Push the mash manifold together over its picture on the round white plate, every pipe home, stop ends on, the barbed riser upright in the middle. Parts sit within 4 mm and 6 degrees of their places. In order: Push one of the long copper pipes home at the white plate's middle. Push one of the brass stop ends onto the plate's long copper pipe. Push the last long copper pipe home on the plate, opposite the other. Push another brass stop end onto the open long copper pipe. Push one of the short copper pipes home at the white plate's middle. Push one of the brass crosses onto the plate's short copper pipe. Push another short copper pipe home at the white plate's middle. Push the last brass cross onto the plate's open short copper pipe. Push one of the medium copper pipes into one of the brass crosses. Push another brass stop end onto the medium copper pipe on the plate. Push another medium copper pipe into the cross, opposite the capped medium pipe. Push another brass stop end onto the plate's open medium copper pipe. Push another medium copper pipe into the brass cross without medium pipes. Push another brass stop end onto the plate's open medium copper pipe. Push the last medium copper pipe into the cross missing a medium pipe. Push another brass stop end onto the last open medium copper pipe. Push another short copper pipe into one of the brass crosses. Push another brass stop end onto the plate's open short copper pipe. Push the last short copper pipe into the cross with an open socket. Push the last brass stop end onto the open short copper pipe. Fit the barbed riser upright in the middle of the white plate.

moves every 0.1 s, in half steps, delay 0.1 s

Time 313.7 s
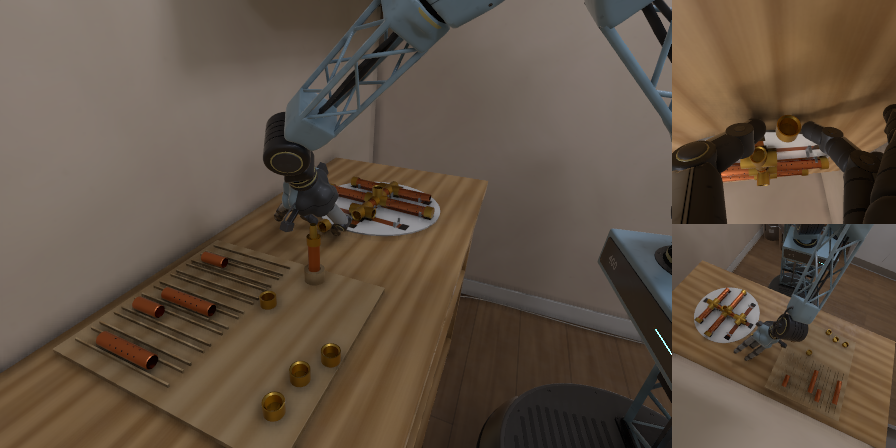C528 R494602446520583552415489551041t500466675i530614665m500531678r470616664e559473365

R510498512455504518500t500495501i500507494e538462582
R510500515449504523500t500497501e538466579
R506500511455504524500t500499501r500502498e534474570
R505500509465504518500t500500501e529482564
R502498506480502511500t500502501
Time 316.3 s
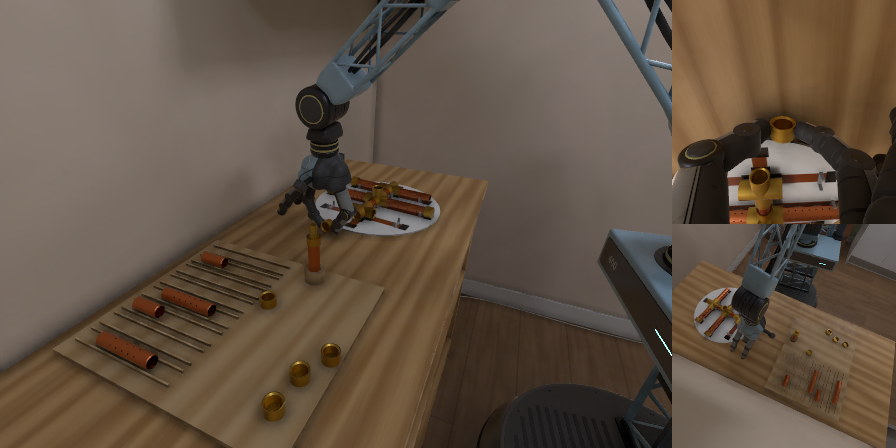C528 R497601448503599511419496558023t500474676i530614665m500521677r470615664e572462388

R544438523500526500500i500492505m500487495r500492505
R571452537500542500500i500492505r500492505
R593472548500554500500i500492505r500492505
R602486554500560500500i500492505r500492504
R608494557499564498500i500493504r500492504
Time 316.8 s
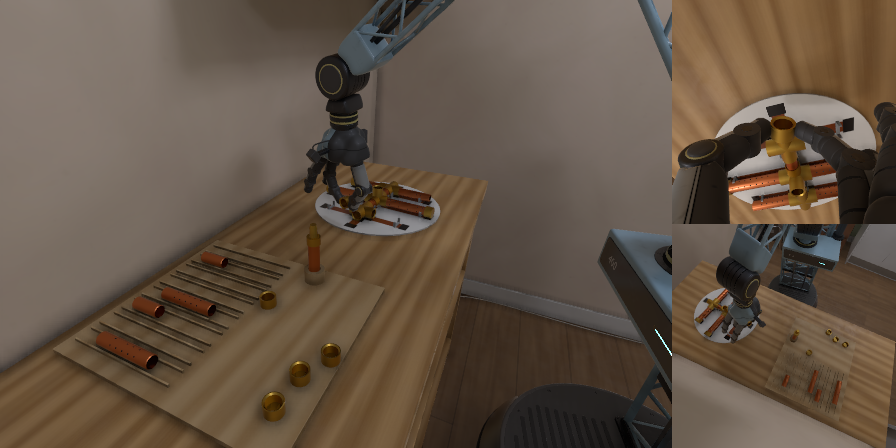C528 R510589455505599510437495578023t500474676i530604672m500521677r470604671e580455387

R609496559499564498500r500493504
R609498556499564498500
R609496556499564498500
R608496557500564497500
R609498559500564497500
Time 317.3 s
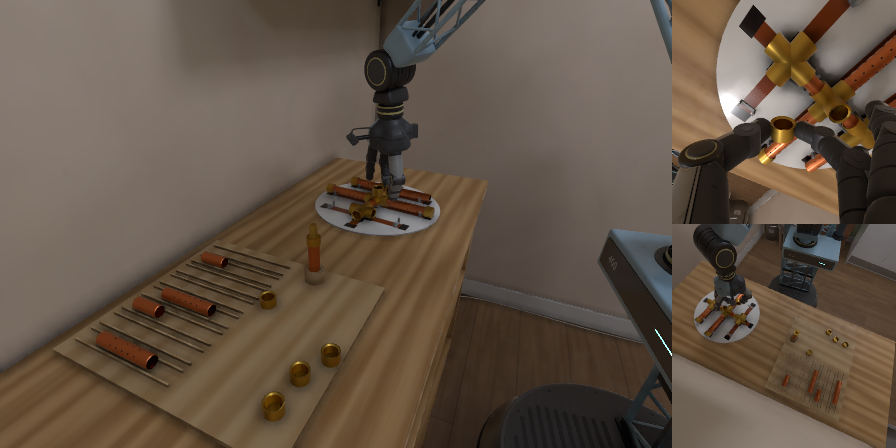C528 R538588469509599505490496599023t500474676i530597676m500521677r470595676e587451390

R611506557502564499500
R604518555500560500500
R588538545499550498500
R565548535500538497500e471524531
R538542518502522499500e474520521
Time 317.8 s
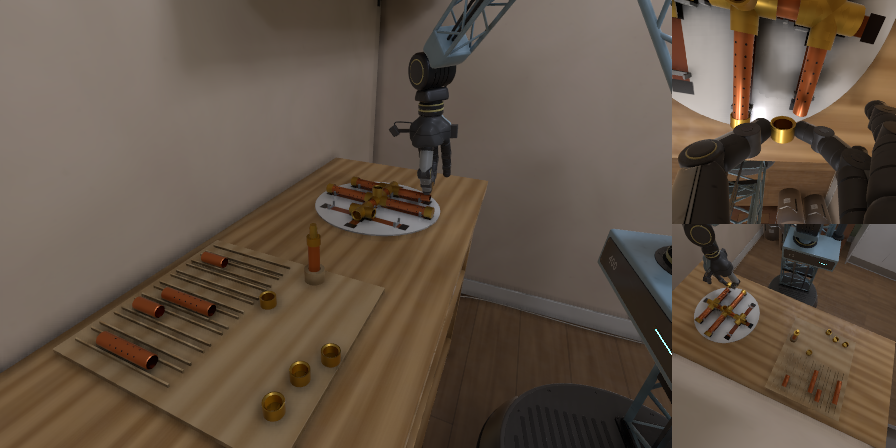C528 R567593484511599498546496589023t500474676i530597676m500521677r470595677e587453399

R516528507
R504514502
hold
hold
hold
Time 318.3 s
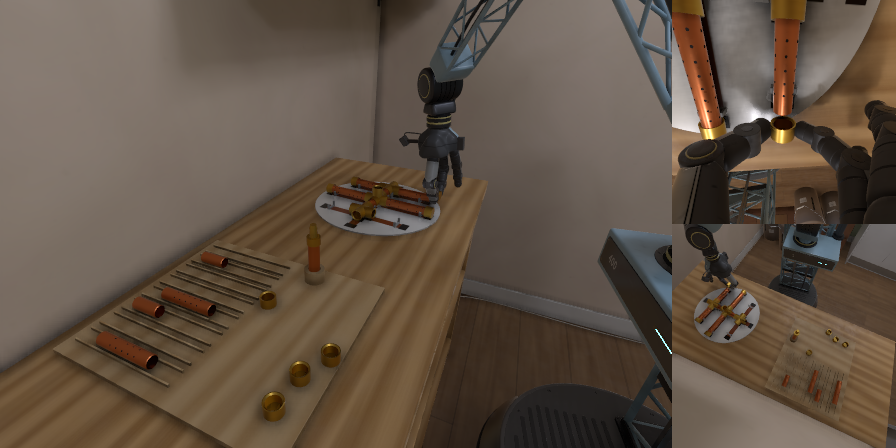C528 R570598486511599498552496586023t500474676i530597676m500521677r470595677e584455401

R497504500
R496510498500502500500
R497514500
R500514500
R498510501
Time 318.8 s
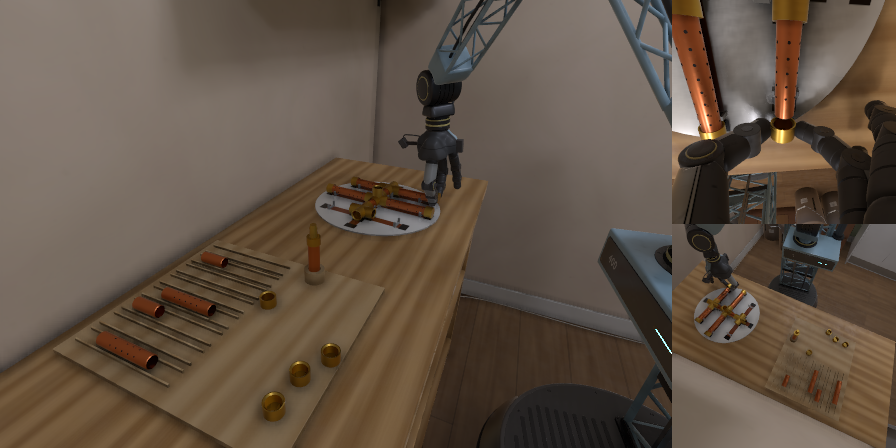C528 R569600486511599498552496585023t500474676i530597676m500521677r470595677e583456402

R494504502
R489500506
R485500510
R483500511
R485500510
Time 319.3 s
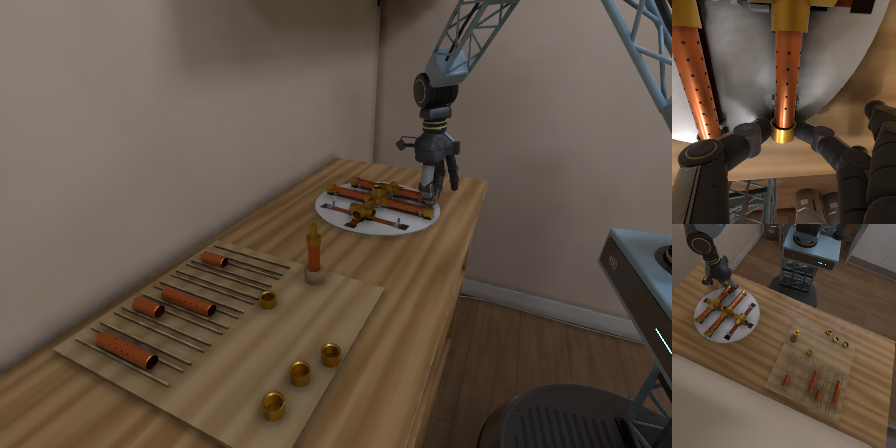C528 R567601487511599498552496585023t500474676i530597676m500521677r470595677e582457403

R488500507
R491500505
hold
hold
Rt500508498m500490497
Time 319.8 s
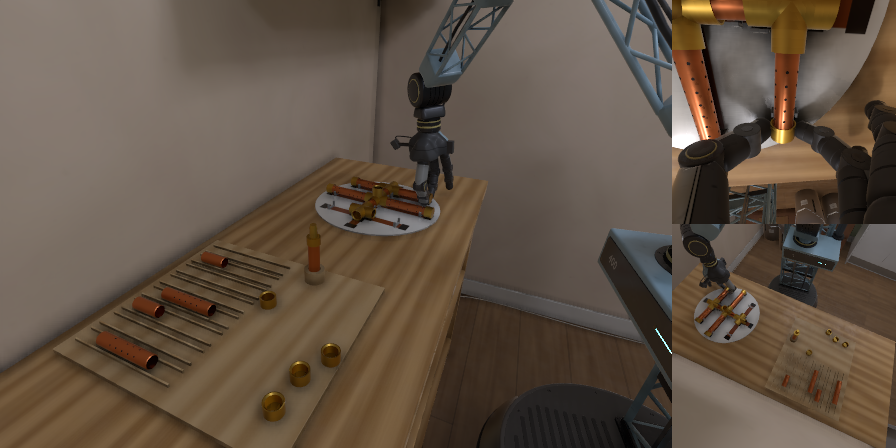C528 R565601489511599498552496585023t500474676i530597676m500521677r470595677e580459404

Rt500503499m500497499
Rt500499500m500501500
hold
Rt500499500
Rt500498500m500500499
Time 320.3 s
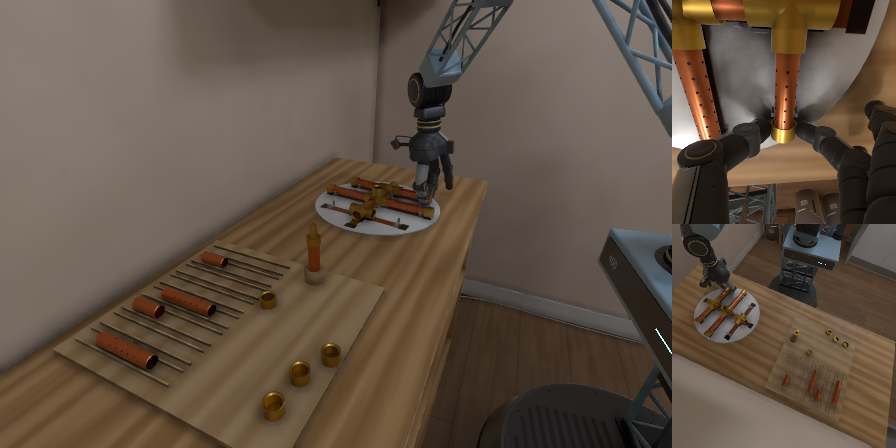C528 R565601489511599498552496585026t500474676i530597676m500523678r470595677e580459404

Rt500496500m500502500
Rt500498500i500502499r500502499
R500492500t500494500i500505497m500505500r500505497
R500480500t500490500i500515491m500508500r500517491
R500456500t500489500i500519487m500511500r500519489
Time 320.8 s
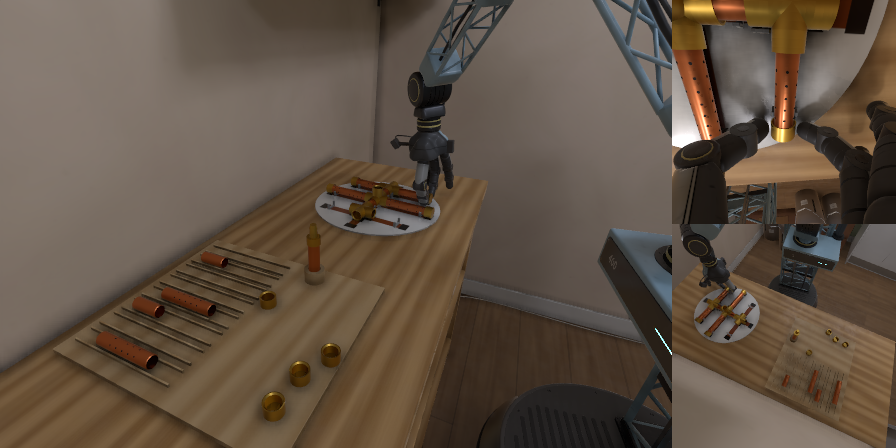C528 R565600489511599498552496585033t500469676i530600674m500526678r470598675e580459403

R500434500t500489500i500516489m500512500r500518489
R500416500t500489500i500513490m500513500r500511492
R497408500t500489500i500508494m500512500r500510492
R487410490499494498500t500488500i500506495m500512500r500507494
R473420476499488498500t500488500i500504497m500512500
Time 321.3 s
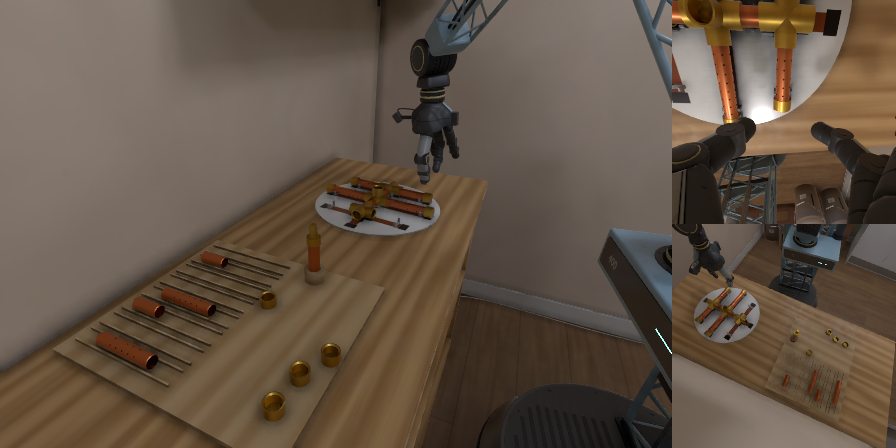C528 R564581488511599499552495585066t500454676i530621659m500544678r470621660e588452398

R448444455500480500500t500487500m500512500
R430466436501472502500t500487500m500512500
R414486423498468501500t500487500m500512500r500501499
R408494418498466501500t500488500m500512500
R406500419498464501500t500492500m500508500
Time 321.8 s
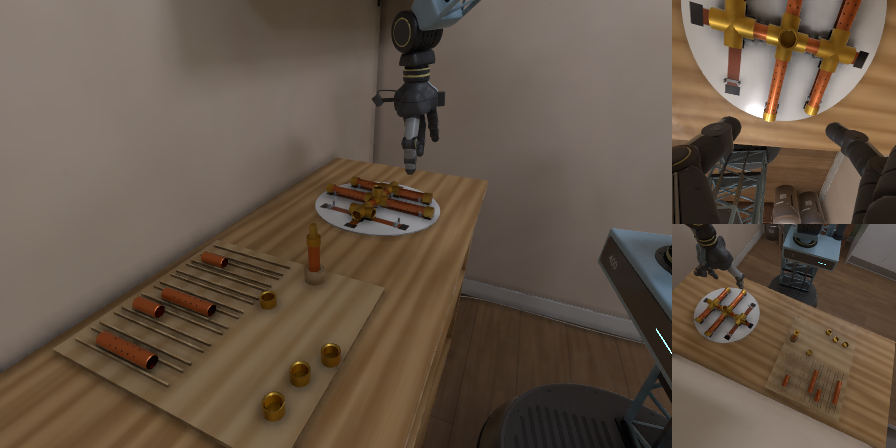C528 R548570474510599501532496595102t500436676i530625657m500561678r470624658e595446388

R408498418500464503500r500502498
R409496419498464504500r500502498e489504468
R408498418498464504500e486506470
R408498418498466504500
R409498419500466503500
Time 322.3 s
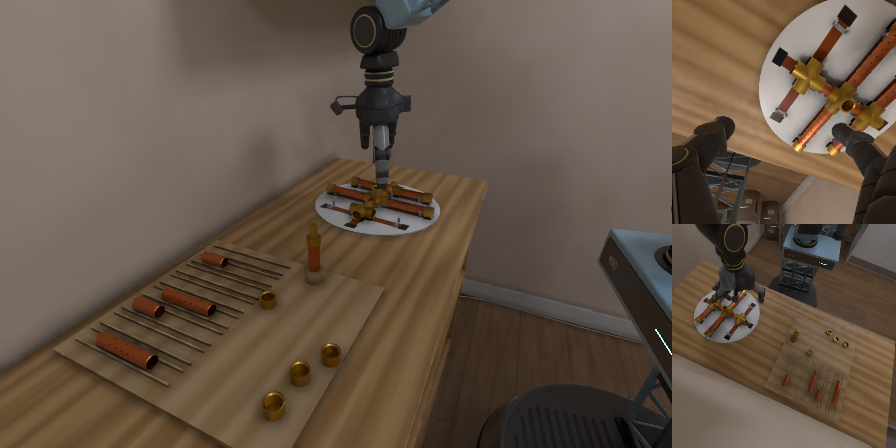C528 R522570451507600504497496600113t500431676i530625657m500567678r470623659e592447378

R409498419498466501500r500503497
R408498418497464503500
R409498419498464504500
R410498421498464504500
R408498418497466503500
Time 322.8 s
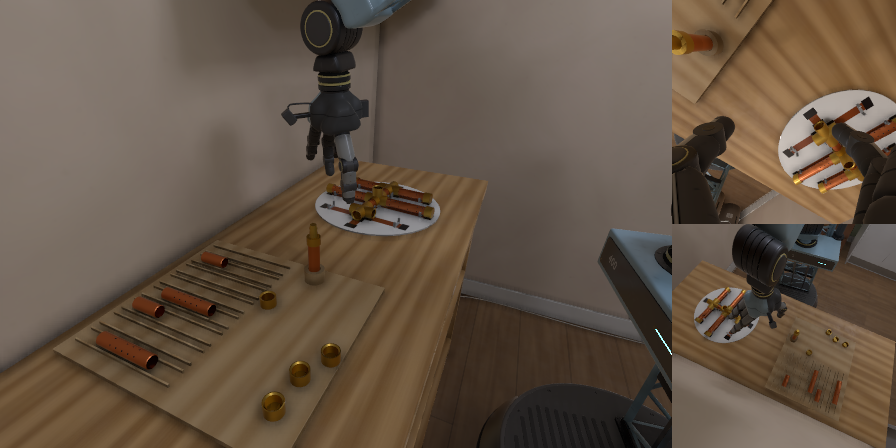C528 R498569430504600505466497594113t500430676i530625657m500567678r470622659e585451373

R409498419497466503500
R409498419497466503500
R409498419498464504500
R410498421497464503500
R409498419497466503500
